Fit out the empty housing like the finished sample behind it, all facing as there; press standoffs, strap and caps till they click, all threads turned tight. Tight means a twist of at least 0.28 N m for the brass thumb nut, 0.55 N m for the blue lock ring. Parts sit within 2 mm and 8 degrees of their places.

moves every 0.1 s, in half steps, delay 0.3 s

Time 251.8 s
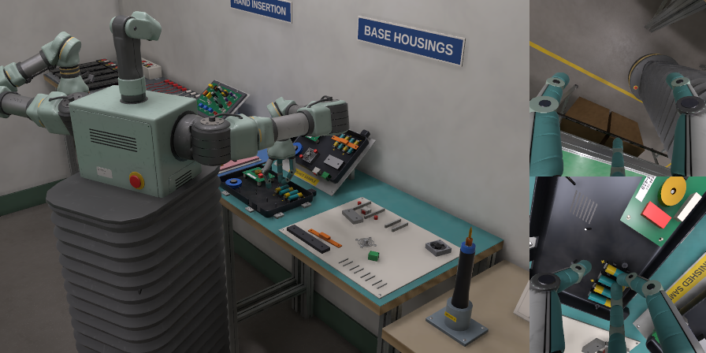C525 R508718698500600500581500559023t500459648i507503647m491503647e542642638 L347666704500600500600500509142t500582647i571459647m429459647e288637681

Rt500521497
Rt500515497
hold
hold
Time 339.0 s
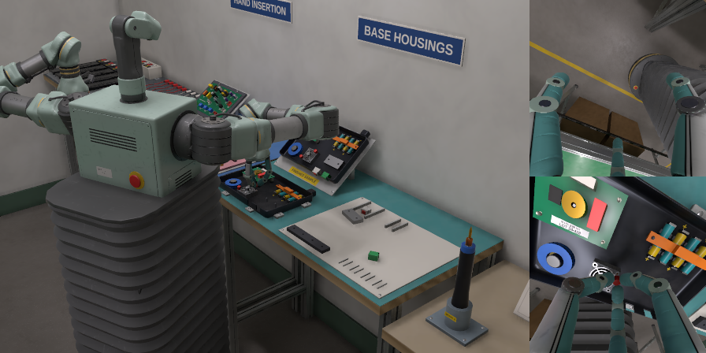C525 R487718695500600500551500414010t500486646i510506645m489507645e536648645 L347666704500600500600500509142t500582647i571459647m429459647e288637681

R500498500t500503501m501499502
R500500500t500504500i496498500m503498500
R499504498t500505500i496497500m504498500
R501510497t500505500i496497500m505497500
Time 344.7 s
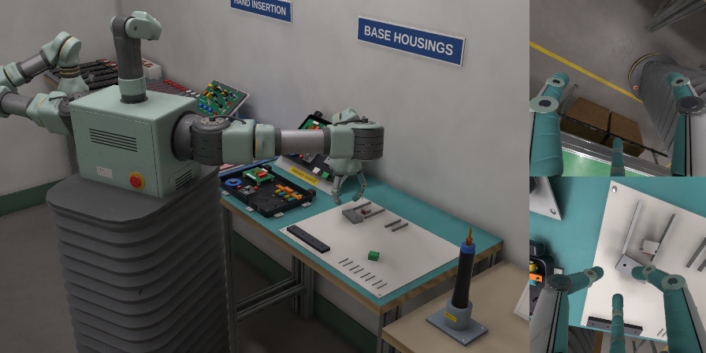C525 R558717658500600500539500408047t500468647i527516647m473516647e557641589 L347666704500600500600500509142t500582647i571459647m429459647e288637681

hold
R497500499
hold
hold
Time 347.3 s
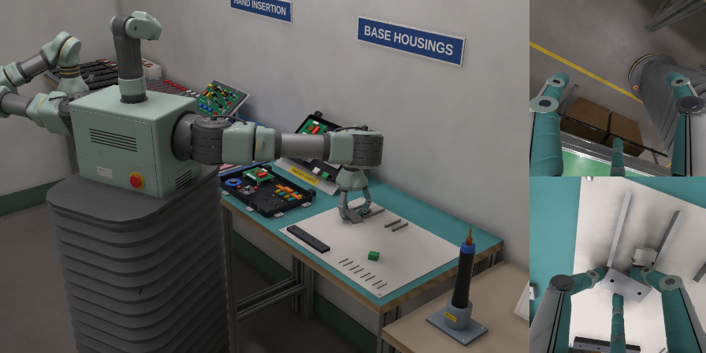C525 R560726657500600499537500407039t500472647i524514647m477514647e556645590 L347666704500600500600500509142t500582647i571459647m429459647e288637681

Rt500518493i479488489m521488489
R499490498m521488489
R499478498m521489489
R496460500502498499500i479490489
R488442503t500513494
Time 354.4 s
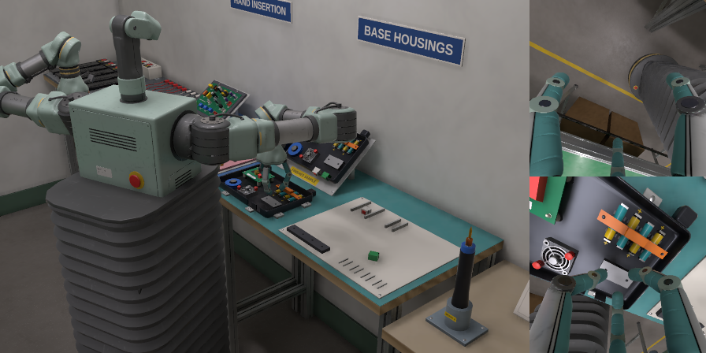C525 R506714679502600499560498420033t500476646i521512646m479512646e550642622 L347666704500600500600500509142t500582647i571459647m429459647e288637681

R627498463512494509500
R627498463512494509500
R627498463512494509500i504502501
R628498465512494509500
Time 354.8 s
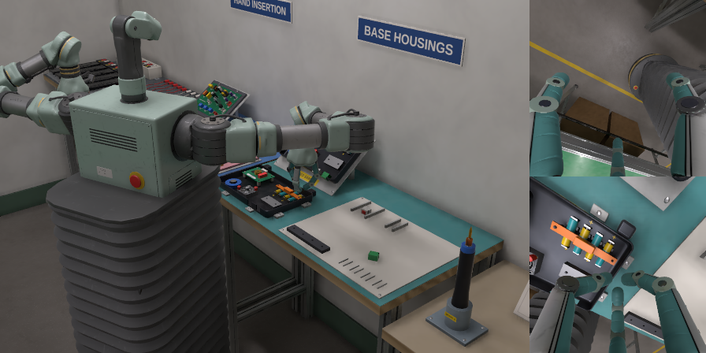C525 R532713672494600506562509422025t500478646i517510645m482510645e556642601 L347666704500600500600500509142t500582647i571459647m429459647e288637681

R628498465512496509500
R618506467511496507500
R604518470509496507500
R575528478507496503500
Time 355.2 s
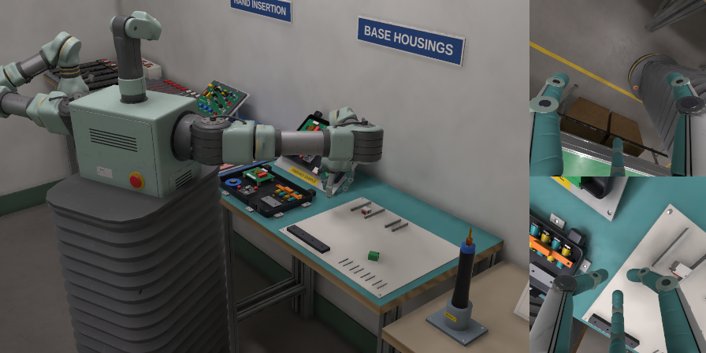C525 R553713667488598513564518425032t500476646i521512647m479512647e557642588 L347666704500600500600500509142t500582647i571459647m429459647e288637681

R541534487
R515528493
R502516496500500500500
R499502498
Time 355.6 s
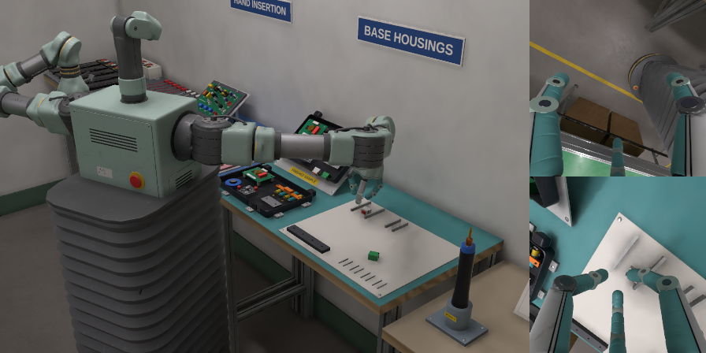C525 R571718662484597518565525428032t500476646i521512647m479512647e556645586 L347665704500600500600500509142t500582647i571459647m429459647e288637681

hold
hold
hold
hold
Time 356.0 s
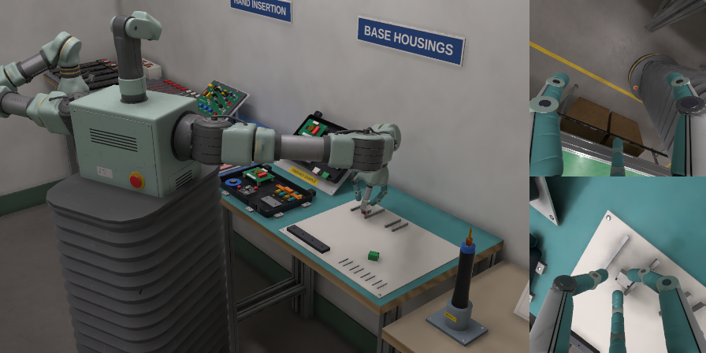C525 R572720661483597518564525428032t500476646i521512647m479512647e556646587 L347666704500600500600500509142t500582647i571459647m429459647e288637681

hold
R497498499
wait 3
R497506499
R498514501502498499500
R498520501
R499520498
R499512498500500500500
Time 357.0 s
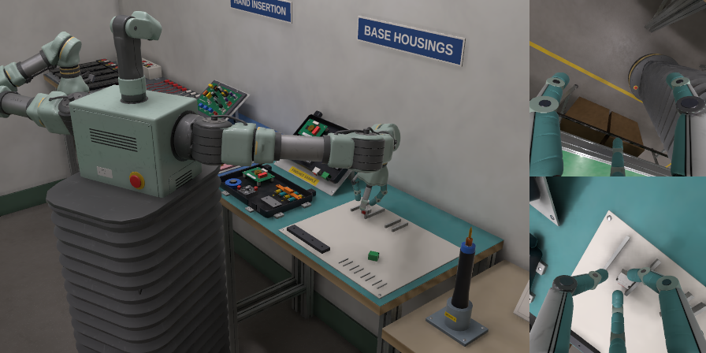C525 R572721662484597518565525428032t500476646i521512647m479512647e556646587 L347666704500600500600500509142t500582647i571459647m429459647e288637681

hold
hold
hold
R499498498t500505500i496498500m504498500
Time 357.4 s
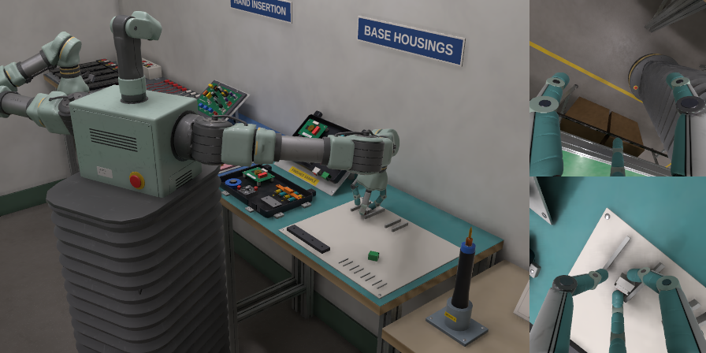C525 R572724662484597519565525428032t500476646i521512647m479512647e556647588 L347666704500600500600500509142t500582647i571459647m429459647e288637681

hold
Rt500505500i496498500m504497500
Rt500501499i498499499m502499499
Rt500503498i494497497m506497497
Rt500505497i490495495m510495495
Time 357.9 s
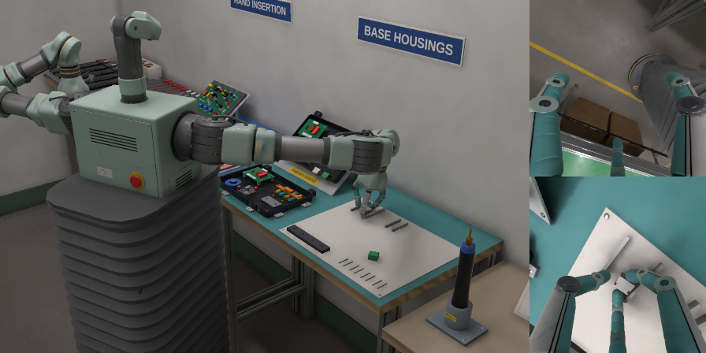C525 R572724662484597519565525428025t500480646i519510647m482510647e556647588 L347666704500600500600500509142t500582647i571459647m429459647e288637681

Rt500506497i490495495m510495495
hold
hold
Rt500501500
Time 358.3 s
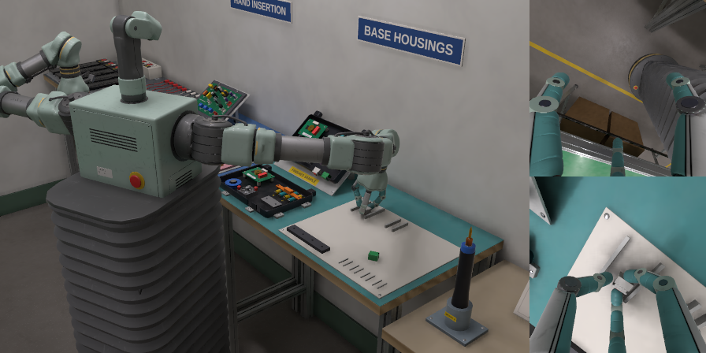C525 R572724662484597519565525428019t500485644i517507645m483507645e556648588 L347666704500600500600500509142t500582647i571459647m429459647e288637681

R496496498
R492496495
R487496494
R482496490
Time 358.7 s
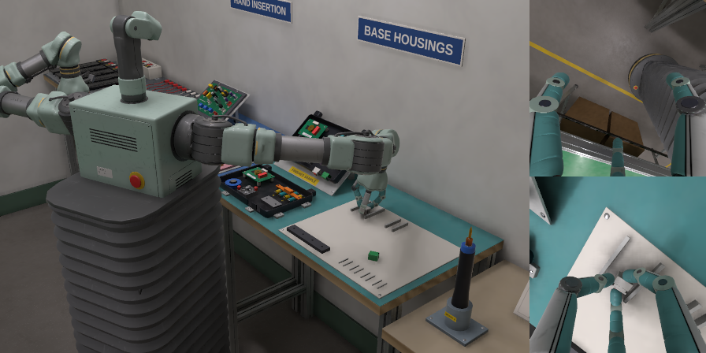C525 R571724662484597519565525428018t500486644i517507645m483507645e556647588 L347666704500600500600500509142t500582647i571459647m429459647e288637681

R478496490500514500500
R477496488500538500500
R477498488500562500500
R479498489501582502500
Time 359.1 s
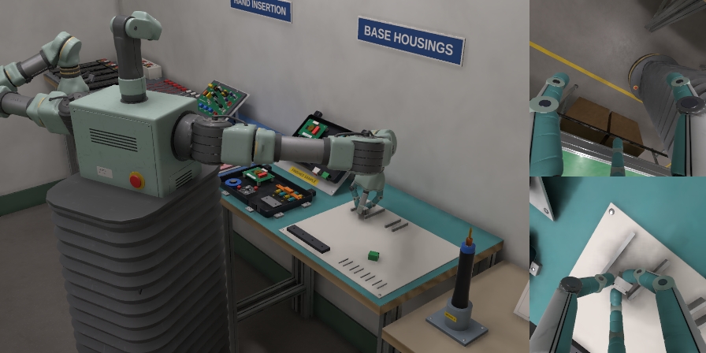C525 R569724660484597519564525427018t500486644i517507645m483507645e556647585 L347666704500600500600500509142t500582647i571459647m429459647e288637681

R478498490503590501500e496516465
R479496489501588502500e495518473
R482496490500572500500
R486496492500546500500
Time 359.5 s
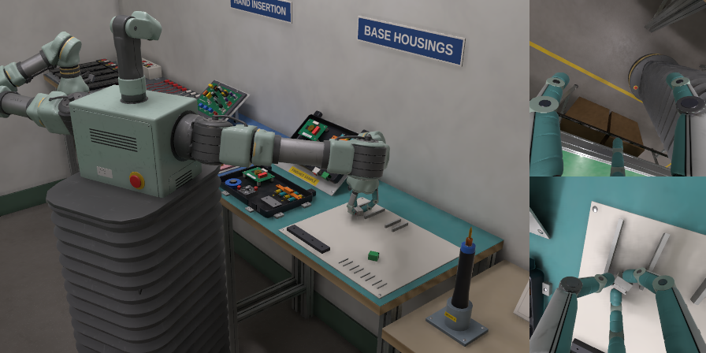C525 R564724659496597525517525405018t500486644i517507645m483507645e556648578 L347666704500600500600500509142t500582647i571459647m429459647e288637681

R487498494500524500500
R492500495
hold
hold
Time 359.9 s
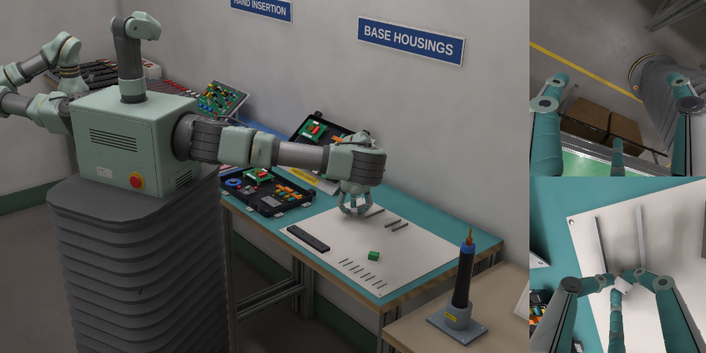C525 R562724658503597525490525404018t500486644i517507645m483507645e555649575 L347666704500600500600500509142t500582647i571459647m429459647e288637681

hold
Ri494499498m506499498
Rt500501500i499500500m501500500
Rt500499500i501501500m499501500
Rt500497500i502501500m498501500
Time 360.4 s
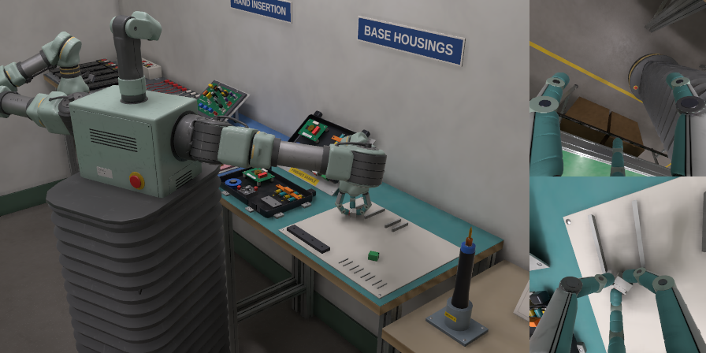C525 R562724657503597524489525404018t500486644i518507645m483507645e555649575 L347666704500600500600500509142t500582647i571459647m429459647e288637681

Rt500495500i503502500m497502500
Rt500493501i505503500m496503500
Rt500492502i504504501m496504501
Rt500493502i502504501m497504501
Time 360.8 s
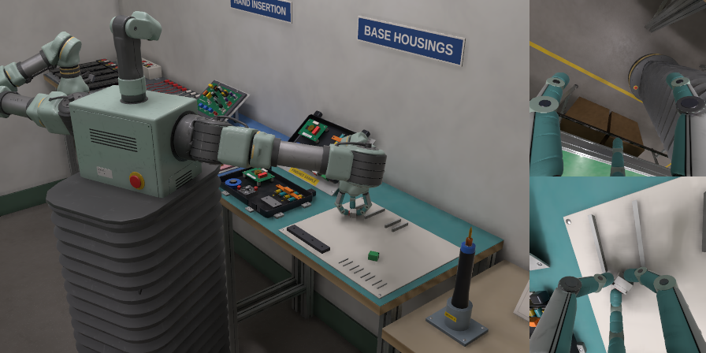C525 R562724657503597524489525404024t500483644i520508646m480508646e555649575 L347666704500600500600500509142t500582647i571459647m429459647e288637681

Rt500495502i501503501
Rt500497501m499502500
R499494498
R499484498t500499500
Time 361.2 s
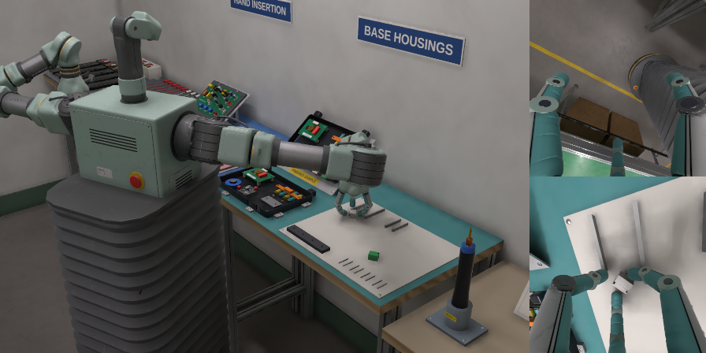C525 R562724657503597524489525404037t500474646i523513647m477513647e555649575 L347666704500600500600500509142t500582647i571459647m429459647e288637681

R499476498499492498500
R499472498496472493500
R500474500491452489500
R500478500487436487500
R500482500486428488500
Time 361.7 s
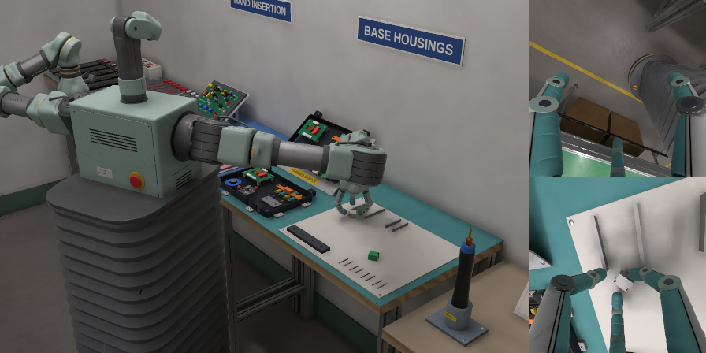C525 R562722657503597524492524403038t500473646i523513647m476513646e555648574 L347666704500600500600500509142t500582647i571459647m429459647e288637681

R499484498486424488500
R499484498487422489500
R498486497487422489500
R500488496488422491500
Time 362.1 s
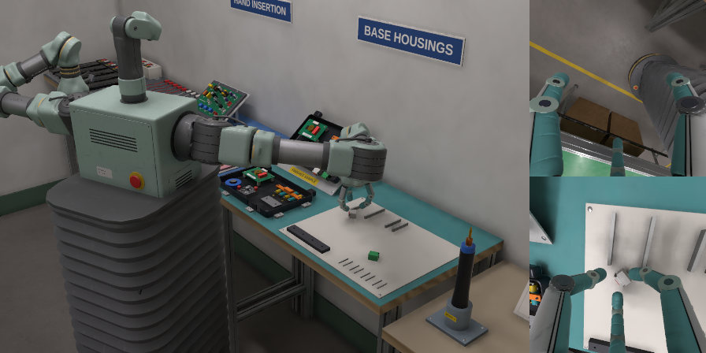C525 R562718657502598518534516407038t500473646i523513647m476513646e556646578 L347666704500600500600500509142t500582647i571459647m429459647e288637681

R500494496487422494500
R501502495487422494500
R500508496486422497500
R500512496487426498500
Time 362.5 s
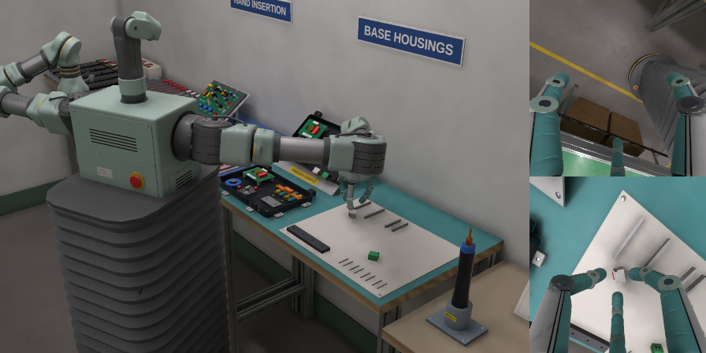C525 R562716657501599510575506434038t500473646i523513647m476513646e556644582 L347666704500600500600500509142t500582647i571459647m429459647e288637681

R499514498490440499500
R499514498495456499500
hold
hold
